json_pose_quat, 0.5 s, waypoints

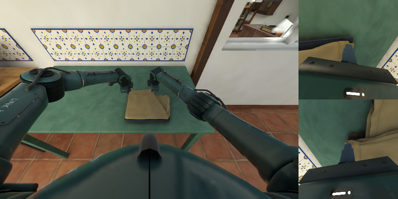R 677 -25 875, 43 8 -90, -89 -11 -43, 0. L 660 148 875, 43 -5 -90, 89 -12 43, 0. Base. Head 0 48. Camera 108 0 1383, 67 0 -74, 0 -100 0
{"right": {"position": [0.677, -0.025, 0.875], "rotation": [0.174, -0.733, 0.643, -0.138], "gripper": 0.000}, "left": {"position": [0.660, 0.148, 0.875], "rotation": [0.164, 0.734, 0.643, 0.148], "gripper": 0.000}, "base": [0.000, 0.000, 0.000], "head": [0.002, 0.838]}

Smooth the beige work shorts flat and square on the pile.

{"right": {"position": [0.645, -0.030, 0.921], "rotation": [0.178, -0.729, 0.645, -0.145]}, "left": {"position": [0.629, 0.150, 0.921], "rotation": [0.169, 0.732, 0.641, 0.154]}}
